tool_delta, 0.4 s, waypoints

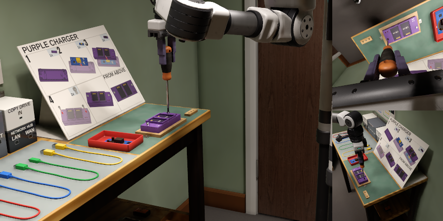R -12 323 1609, -1 100 0, -63 0 -78, 32. Camera 518, -1 29 96, 100 5 0

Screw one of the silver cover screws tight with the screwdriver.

R498498490500501455490
